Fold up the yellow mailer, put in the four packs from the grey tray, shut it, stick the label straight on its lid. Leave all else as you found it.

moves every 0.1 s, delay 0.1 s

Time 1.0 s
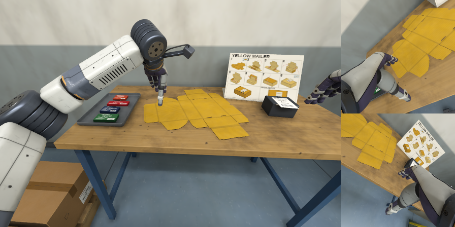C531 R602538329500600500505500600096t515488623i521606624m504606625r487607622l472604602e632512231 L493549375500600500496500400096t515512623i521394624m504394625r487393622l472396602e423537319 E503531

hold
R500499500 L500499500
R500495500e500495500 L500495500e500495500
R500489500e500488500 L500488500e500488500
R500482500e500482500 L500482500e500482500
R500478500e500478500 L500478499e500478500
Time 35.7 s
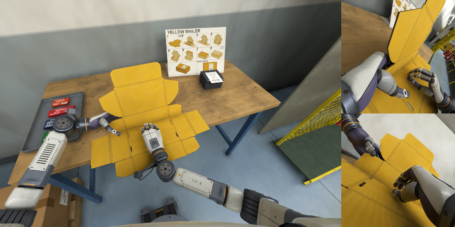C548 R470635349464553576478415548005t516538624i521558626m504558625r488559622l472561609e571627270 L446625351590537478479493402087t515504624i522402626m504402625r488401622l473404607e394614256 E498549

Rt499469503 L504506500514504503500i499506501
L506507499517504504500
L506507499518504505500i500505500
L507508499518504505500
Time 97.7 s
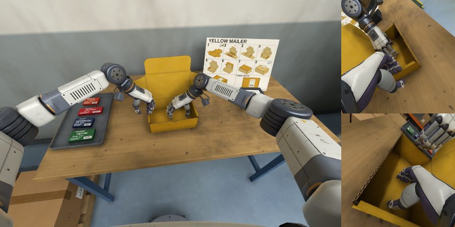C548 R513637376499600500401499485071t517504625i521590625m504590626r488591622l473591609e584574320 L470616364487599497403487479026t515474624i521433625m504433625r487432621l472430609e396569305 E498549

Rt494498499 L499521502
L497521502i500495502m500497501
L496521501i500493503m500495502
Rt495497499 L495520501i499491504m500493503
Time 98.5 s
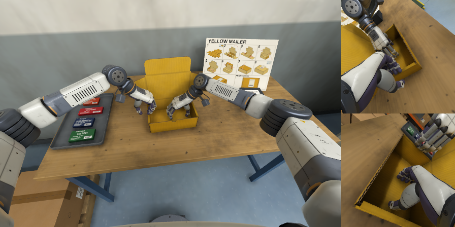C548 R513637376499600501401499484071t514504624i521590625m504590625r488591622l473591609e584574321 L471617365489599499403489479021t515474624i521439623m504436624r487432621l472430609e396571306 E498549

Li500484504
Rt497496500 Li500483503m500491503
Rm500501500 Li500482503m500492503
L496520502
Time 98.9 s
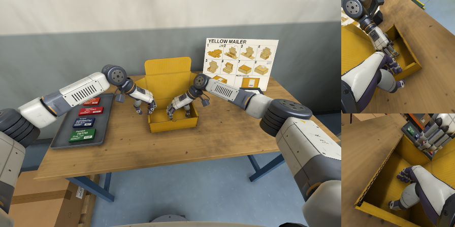C548 R513637376499600501401499484071t514504624i521590625m504590625r488591622l473591609e584574321 L471617365489599499403489479024t515474624i521437625m505433625r487432621l472430609e396571306 E498549

Rm501501500 L496512502i501482502m499492502
Rt498496500 L497503502i501481502m499493502
L498494503i501482502
L500488503m499497501
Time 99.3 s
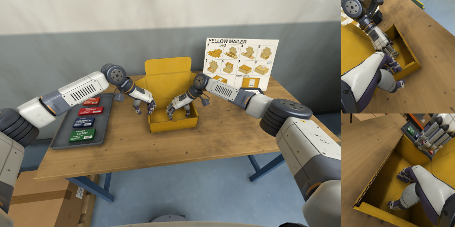C548 R513637376499600500401499484072t515503625i521590625m505590625r488591622l473591609e584574320 L470616364488599498403488479029t515474624i521430626m504429626r487432621l472430609e396570306 E498549

L501488502i500508499m500501500
Rt495497499m499501500 Li500514498m500505498
Li500513498m500506498
Rt495496499
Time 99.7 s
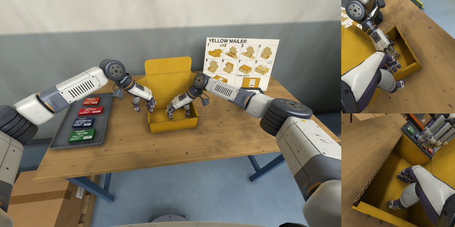C548 R513636376499600500401499484072t516503625i521590625m505591625r488591622l473591609e584574320 L470612364487599498403486479032t515474624i521426627m504428627r487432621l472430609e396568306 E498549

Rt494497499
L502501502m500501500
L505501501499499500500
L505503501
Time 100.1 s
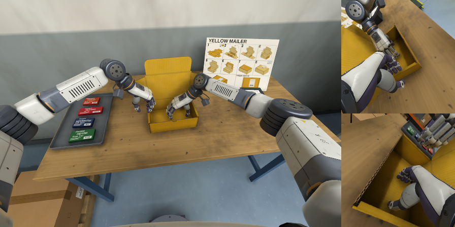C548 R513637375499600500401499484072t516503624i521590625m504591625r488591622l473591609e584574320 L471612364486599497403486479027t515474624i521432626m504432625r487432621l472430609e396568306 E498549

L504507501
R503510501 L502510502
Rt494497499 L502511502
L502512502
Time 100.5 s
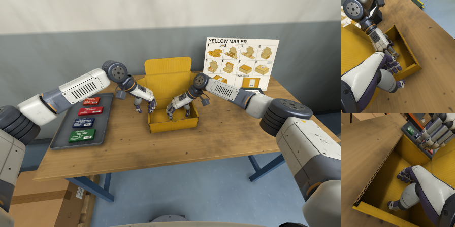C548 R513637375499600500401499484072t516503624i521590625m504591625r488591622l473591609e584574320 L472614363486599497403486478027t515474624i521432626m504432625r487432621l472430609e397569306 E498549

Rt493497500m499500501 L501514502
Rt493498500 L500516502e500503499
L499517502
L498518502
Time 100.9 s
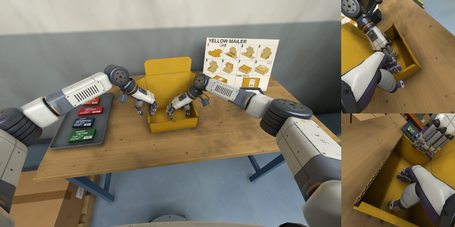C548 R513637376499600500401499484072t515503624i521590625m503591625r488591622l473591609e584574320 L473618364487599498403487478025t515474624i521432626m504435623r487432621l472430609e397571306 E498549

Lm500496503
Lm500495504
Rm501499500
Rt496498500 Lm500493506
Lm500492506
Rt497498500m501499500 Lm500491507
L495512501m500490508
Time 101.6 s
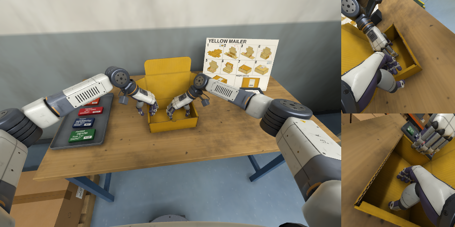C548 R513637376499600501401499484073t513503624i521590625m504591625r488591622l473591609e584574320 L473619364488599499403488478024t515474624i521432626m504438621r487432621l472430609e397571306 E498549

L495504501m500489508
Rt498498500 L497489502m500493504
L499476502m500502498
R504506501 L500476502i499503499m500505496r501502500
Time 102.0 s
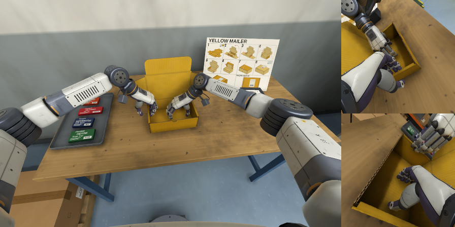C548 R513637375499600500401499484073t515502625i521590625m505590625r488591622l473591609e585574319 L472617363487599497403486478030t515474624i522431626m504426629r487431621l472430609e397570306 E498549

R503492501t497499499 L501486502m500506497
R503475501t497499499 Li500501500
R501459501t500501500e510480502
R500454499t502501500e509477503 L499499499
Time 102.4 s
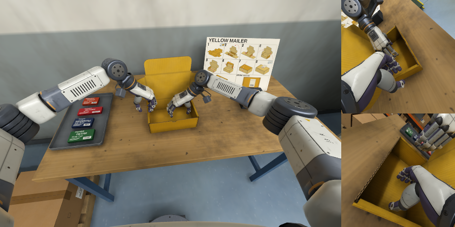C548 R513631375498600500401498484073t512502624i521590625m504590625r488591622l473591609e586572318 L472612363486599496403486478026t515474624i521433625m504432626r488433622l472430609e397568305 E498549

R499454499t503502500e507476503
R504460498 Lm500500499
R523473493
R542487485
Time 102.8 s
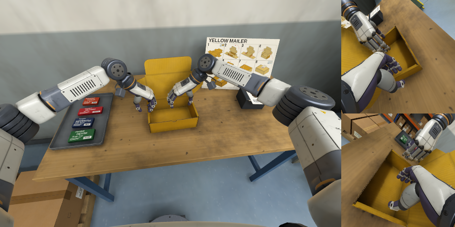C548 R515614374498600500401498484071t515504624i521590625m504590625r488591622l473591609e590563320 L472612363487599497403486478026t515474624i521433625m504433625r488433622l472430609e397567306 E498549

R554495481
R554496479e544496473
R553496480e541496471
R553496480e539495469
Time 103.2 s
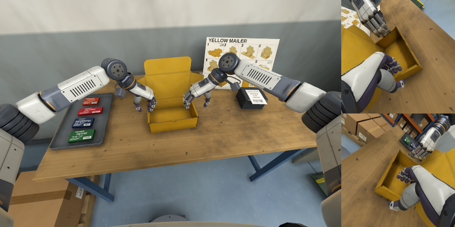C548 R534611367498600500401498484071t515504624i521590625m504590625r488591622l473591609e605562311 L472612363486599497403486478026t515474624i521433625m504432625r488433622l472430609e396568306 E498549

R553497481e535496469 L500501500
R549496482e530495471
R531498489e518497481
R512499495
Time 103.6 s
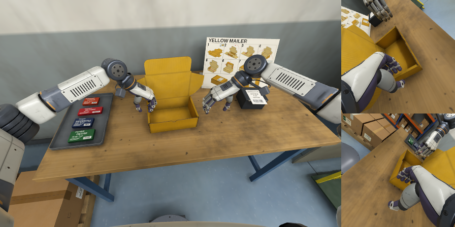C548 R554609360498600500401498484071t515504624i521590625m504590625r488591622l473591609e619560299 L472612363486599497403486478026t515474624i521433625m504432625r488433622l472430609e397568306 E498549

hold
hold
hold
hold
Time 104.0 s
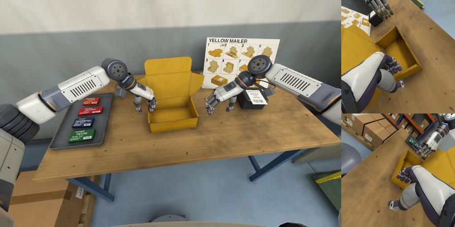C548 R556609359498600500401498484071t515504624i521590625m504590625r488591622l473591609e622560297 L472612363487599497403486478026t515474624i521433625m504432625r488433622l472430609e397568306 E498549

hold
R500500500 L500499498
hold
L500499498
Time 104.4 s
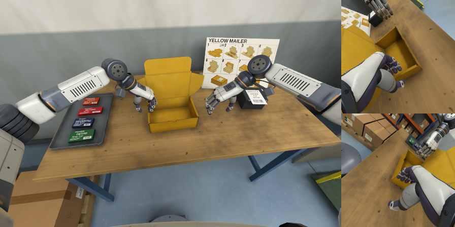C548 R556609359498600500401498484071t515504624i521590625m504590625r488591622l473591609e621560297 L472612363486599497403486478026t515474624i521433625m504432625r488433622l472430609e397568306 E498549

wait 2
R500500500
hold
R500499502499502501500
R500496506497507502500
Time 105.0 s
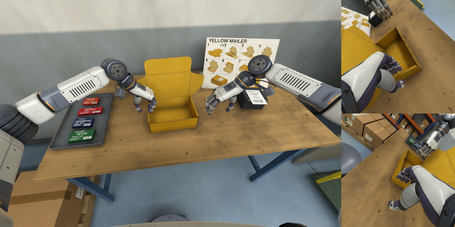C548 R556609359498600500401498484071t515504624i521590625m504590625r488591622l473591609e621560297 L472612362486599497403486478026t515474624i521433625m504432625r488433622l472430609e396567305 E498549

R501493513495515503500
R501489520492523505500e498506501
R503485527488530508500e497509501
R505482531484535512500e496511502
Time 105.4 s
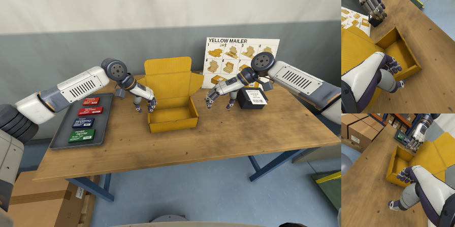C548 R556606365492599492401492508071t515504624i521590625m504590625r488591622l473591609e621560298 L472612362486599497403486478026t515474624i521433625m504432625r488433622l472430609e396567306 E498549

R508479535481538515500e496509502
R511478538478540518500e494511504
R514477539477541520500e495511503
R518478538476540521500e496511501
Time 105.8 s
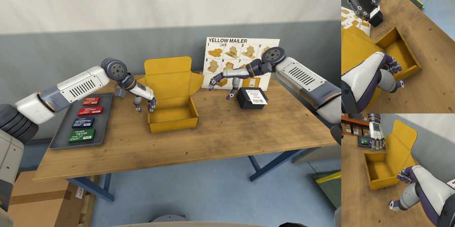C548 R558597378463590477421482559071t515504624i521590625m504590625r488591622l473591609e619564299 L472611362486599497403486478026t515474624i521433625m504432625r488433622l472430609e396568306 E498549

R521480536476537522500e496511501
R523483532477532523500e496509501
R523487527480527521500e497508500
R520491522484522518500e498507499
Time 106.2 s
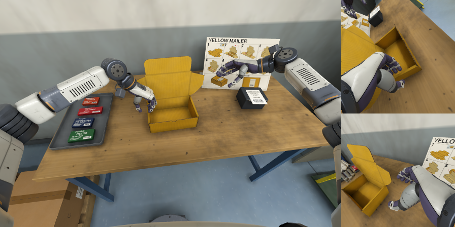C548 R565588392427565478464491593071t515504624i521590625m504590625r488591622l473591609e617568300 L472611362486599497403486478026t515474624i521433625m504432625r488433622l472430609e396567305 E498549

R515494515489516513500e499507499 L500500500
R509497508493509508500
R504498503
hold
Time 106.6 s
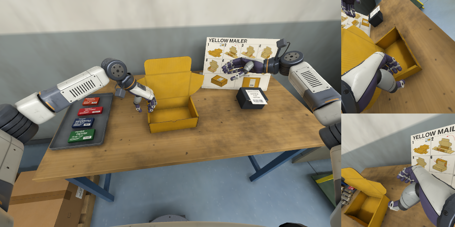C548 R570585398415550485483500598071t515504624i521590625m504590625r488591622l473591609e616571300 L472611362486599497403486478026t515474624i521433625m504432625r488433622l472430609e396567306 E498549

hold
R500501500
Rt500503500i500498500m500499500l500499500
R492508508t500507500i500494500m500495500r500491500l500495500 L492500498501495500500
R481519520l500496500 L480500496501487499500
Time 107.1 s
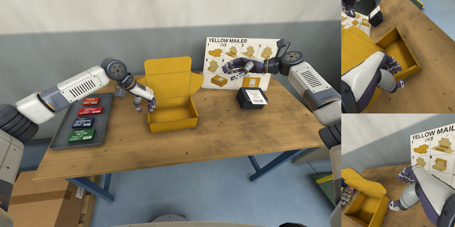C548 R570585398415550485483500599069t515505624i521589625m504590625r488591622l473589609e616571300 L472611362486599497403486478026t515474624i521433625m504432625r488433622l472430609e396567306 E498549

R470529530t500506500i500495500m500495500r500496500l499499499 L469501494502482499500
R466532534i500496500m500495500r500497500l499502499 L465501494502480499500t500502500i500498500m500498500r500498500l500498500e470495474
R474525526t500508500i500496500m500498500l499501498 L466502493502480499500t500513500i500486500m500486500r500488500l500487500
R487513513t500501500i500499500l499502498 L467501492501479498500t500523500i500476500m500479501r500479501l499479500
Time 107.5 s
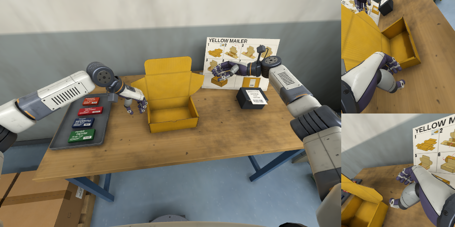C548 R559596409415550485482500598056t515512624i521583625m504583625r488583622l474583611e604573309 L461612360488599496411488455028t515475624i521432625m504431625r488432622l472429609e387567298 E498549

R499503503501501499500t501509500i500495500m500498500l499501498 L468502491501479498500m500480500l500482499
Rt500497500i500500501m500499500 L468501491502479499500m500488500r500486500
Ri500501500 L468503492502480500500l501496499
Ri500502500 L467504493501480499500
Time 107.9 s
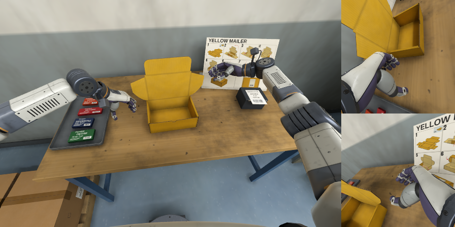C548 R558598411415550485483500599050t515516624i521580626m504582625r488582622l473584609e598573313 L448612357492600496428491432072t515497624i521409626m504410625r488410622l473412609e377566287 E498549

L467505493501480499500
L467504492502480499500
L468505491502480499500
L468505492502480499500
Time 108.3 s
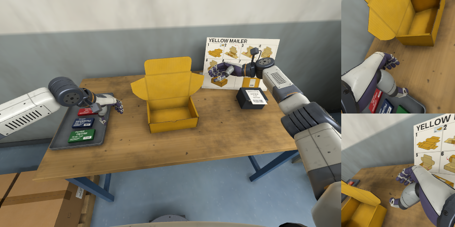C548 R558598411415550485483500599054t515512624i521581626m504582625r488582622l473584609e598573313 L435614354495600496449494414073t515497624i521409625m504409625r488408622l472407608e370564275 E498549

L468506492501480499500
R500500500 L468506492502479499500
L468507491502479499500
L468508491502480499500
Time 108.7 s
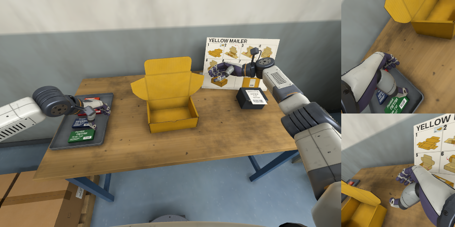C548 R558598411415550485483500599054t515512624i521581626m504582625r488582622l473584609e598573313 L422616351497600497475497403073t515497624i521409625m504409625r488408622l472407608e366562265 E498549

L466509491501480499500
L463510491501480499500
L457512489501481499500
L452514487501482500500
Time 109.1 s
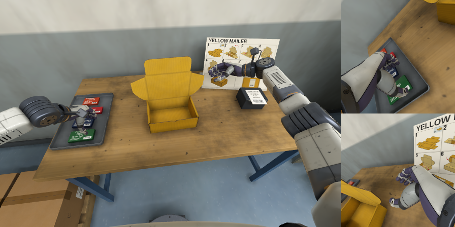C548 R558598411415550485483500599054t515512624i521581626m504582625r488582622l473584609e598573313 L409620347500600499502499400073t515497624i521409625m504409625r488408622l472407608e363559256 E498549

L460511488501487500500
L478506494501493500500
L495501499
hold
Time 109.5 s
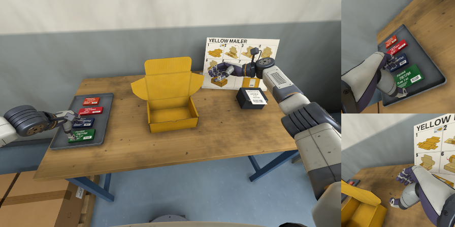C548 R558598411415550486483500599054t515512624i521581626m504582625r488582622l473584609e598573313 L396624344500600500517500402073t515497624i521409625m504409625r488408622l472407608e361555248 E498549

L501500500
L500504500
L501520500
L502534500
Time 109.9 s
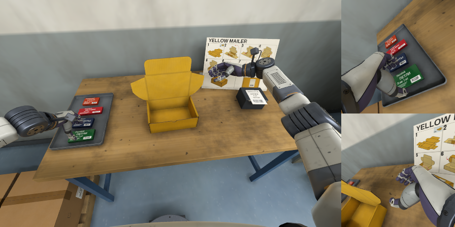C548 R558598411415550485483500599054t515512624i521581626m504582625r488582622l473584609e598573313 L396625344500600500517500402073t515497624i521409625m504409625r488408622l472407608e361556248 E498549

L502534500
L500522501
L499510500
hold
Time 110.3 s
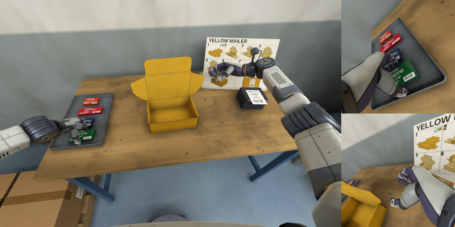C548 R558598411415551485483500599054t515512624i521581626m504582625r488582622l473584609e598573313 L396636344500600500517500402073t515497624i521409625m504409625r488408622l472407608e362560251 E498549

hold
Lt500491500i500507500m500507500r500506499l500510502
Lt500486500i500512500m500512500r500511499l500515502
Lt500487500i500512500m500512500r500511500l500508501
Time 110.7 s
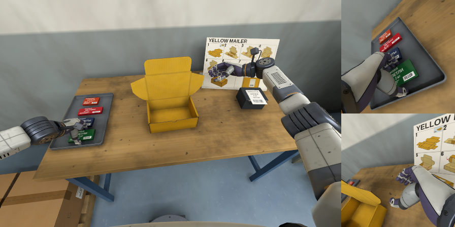C548 R558598411415550485483500599054t515512624i521581626m504582625r488582622l473584609e598573313 L396636344500600500517500402066t515494624i521413626m504412625r488411622l473412609e362560251 E498549

Lt500499500i499500500m500500499l500502500
Lt501495500i499500500m500498500r500502500
Lt501488499i500503499m500500499
Lt501483499i500507500m500503500r500502500
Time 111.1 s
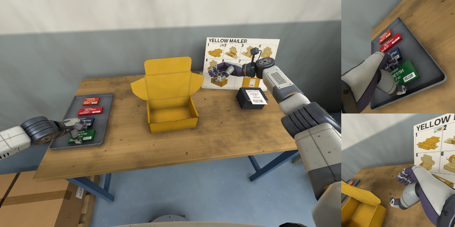C548 R558598411415550485483500599054t515512624i521581626m504582625r488582622l473584609e598573313 L396636344500600500517500402056t515488624i521417626m504416625r488418622l473417609e362560251 E498549

hold
Lt500483497i500511499m500506499r500503500l500504500
Lt500483497m500507499
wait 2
L501495500r500503500
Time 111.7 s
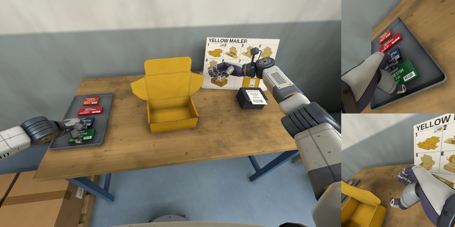C548 R558598411415550485483500599054t515512624i521581626m504582625r488582622l473584609e598573313 L396636344500600500517500402053t515486624i521418625m504418625r488418622l473421609e362560251 E498549

L501488500
L506474502
L516462505
L531461509e502498515
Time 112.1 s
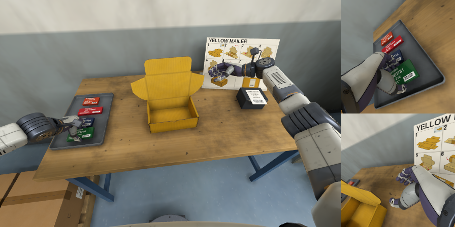C548 R558598411415551485483500599054t515512624i521581626m504582625r488582622l473584609e598573313 L398630344500600500517500402053t515486624i521418625m504418625r488418622l473421609e362559250 E498549

L543471512
L551480514
L553485514
L554487514
